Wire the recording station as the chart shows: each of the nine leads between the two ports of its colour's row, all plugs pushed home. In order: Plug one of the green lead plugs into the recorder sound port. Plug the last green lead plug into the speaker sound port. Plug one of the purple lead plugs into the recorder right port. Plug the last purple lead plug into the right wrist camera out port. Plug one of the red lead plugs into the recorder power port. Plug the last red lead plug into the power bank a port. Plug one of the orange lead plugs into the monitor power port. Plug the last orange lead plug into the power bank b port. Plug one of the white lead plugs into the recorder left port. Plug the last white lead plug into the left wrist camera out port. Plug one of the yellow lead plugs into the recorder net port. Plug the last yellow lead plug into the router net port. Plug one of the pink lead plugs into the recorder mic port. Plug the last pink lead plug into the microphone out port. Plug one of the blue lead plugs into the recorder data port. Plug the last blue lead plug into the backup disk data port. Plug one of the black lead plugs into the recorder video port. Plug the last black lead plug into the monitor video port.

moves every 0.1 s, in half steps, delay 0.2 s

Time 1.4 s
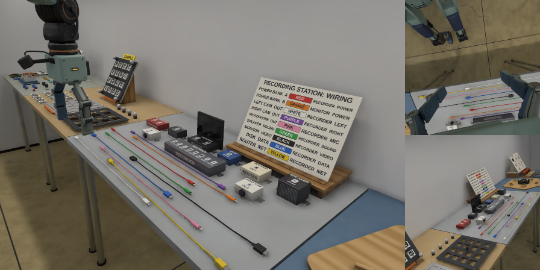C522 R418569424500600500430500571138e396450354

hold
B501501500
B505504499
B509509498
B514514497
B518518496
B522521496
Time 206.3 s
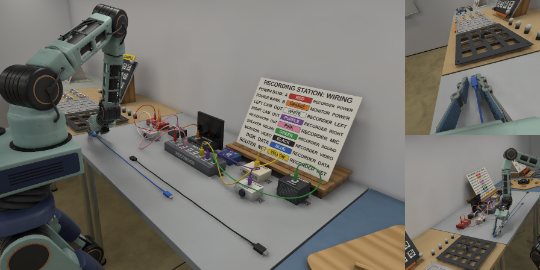C522 R375630567448557564578500563023e425505504

R500502500
R500502500498500500477
hold
R500502500500500500500
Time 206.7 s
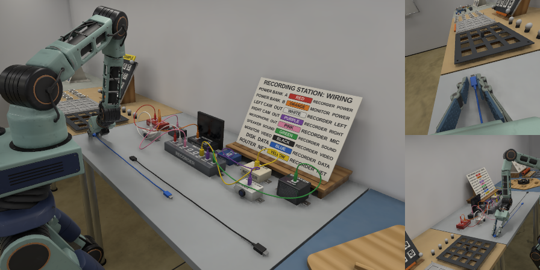C522 R374631567448558563578500563023e425506505

hold
hold
hold
hold
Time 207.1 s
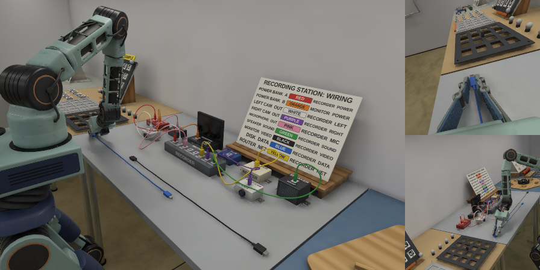C522 R374631567448557563578500563016e425506505

hold
R504480499
R507456496498500499500
R516430492493500496500
R531416484487498491500
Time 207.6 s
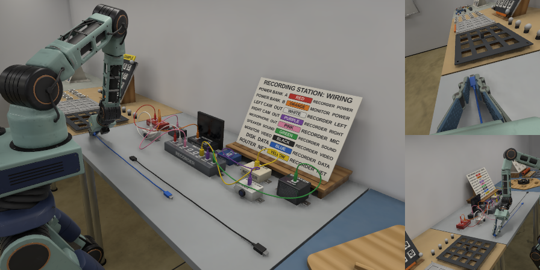C522 R375626567449558563578500563016e425501502

R551412475482498486500
R569418464478498485500e496406408
R582428459475498482500e467416419
R590442457472498480500e441432438
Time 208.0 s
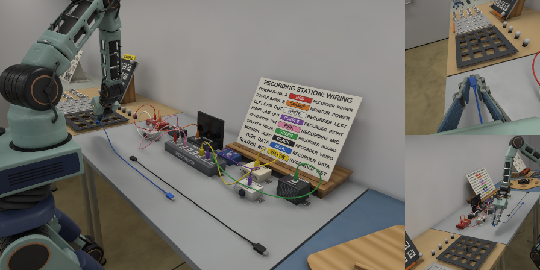C522 R386608562455570555578500563016e423480485

R596452453470500479500e437448454
R605460449467500475500
R609464448467500473500
R609470448467500473500
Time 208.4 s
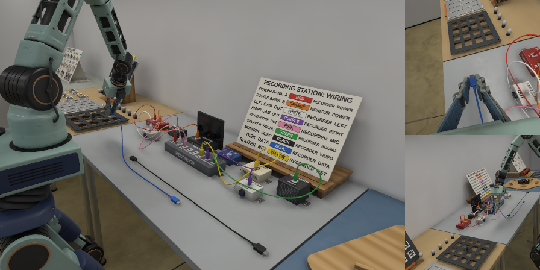C522 R408596552468586540578500563016e411468473

R609474448465500474500
R611476448464500472500
R611478448464500472500
R610480446464500472500
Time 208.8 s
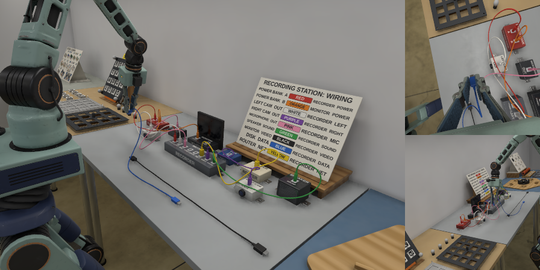C522 R431590542486597518578500563016e406466472

R611482448466500471500
R611482448467500473500
R611484448467500473500
R611488448467500473500
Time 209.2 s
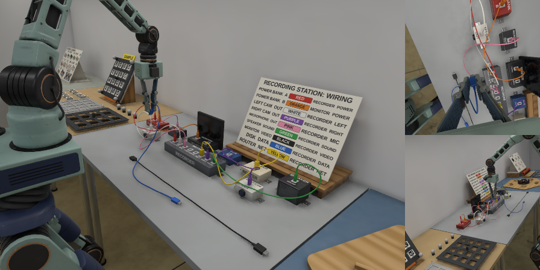C522 R455585531505600493578500563016e405469478

R613492447469500475500
R613498447471500476500
R613512447471500476500
R601532452474500478500
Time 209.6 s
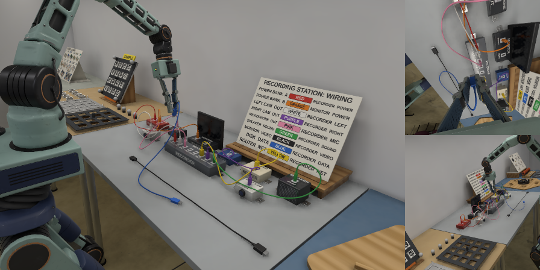C522 R480583520523593472578500563016e408477487

R568570467476498479500
R530604486479498483500
R504602499487498489500
R500586500
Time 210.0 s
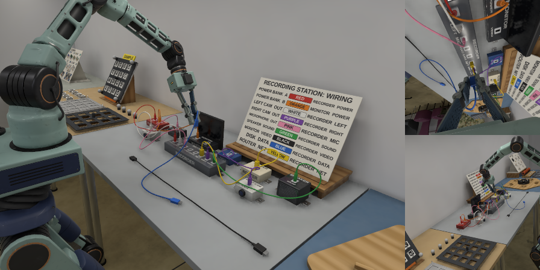C522 R495597513535583456578500563016e412492500

R500564498
R500544500
R498526500
R500514500
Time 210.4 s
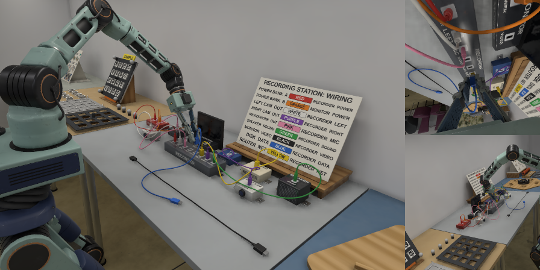C522 R495612513537581455577500563016e413501506

R500506500
hold
hold
hold
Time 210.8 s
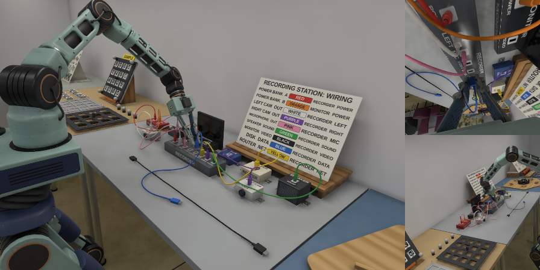C522 R495614513537581455577500563016e413502507

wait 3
R498508500501500498500
R496514501
R498514499
R500512498
R500510500
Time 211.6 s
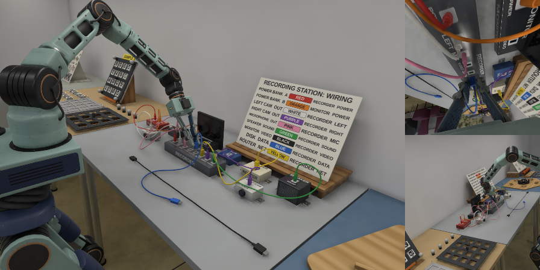C522 R495616513538581455577499563016e412503507

R500510502
R500512500
R500514500
R500512500502500500500
